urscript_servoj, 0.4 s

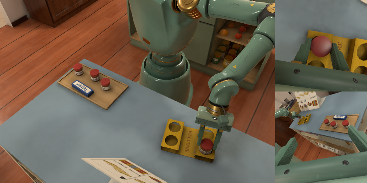R joints 10 65 41 142 -80 75 -13, 373 -223 1094, 41 85 -34, 78 -52 -36, 110. L joints 60 107 -70 104 90 -49 -125, 418 637 841, 41 24 -88, 52 -85 1, 41. Torso joints 208. Base. Camera 836 835 1568, -39 -55 -74, -78 62 -4
servoj([0.1798, 1.1274, 0.7133, 2.4774, -1.3932, 1.3165, -0.2356]) # right
rq_move(0) # right
servoj([1.0550, 1.8668, -1.2135, 1.8178, 1.5621, -0.8588, -2.1879]) # left
rq_move(160) # left
set_torso([0.208])
set_base([0.000, 0.000, 0.0000])

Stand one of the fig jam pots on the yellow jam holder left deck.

servoj([1.0418, 1.8480, -1.2370, 1.8084, 1.5183, -0.8223, -2.1714]) # left
rq_move(125) # left
set_base([0.000, 0.000, -0.0001])
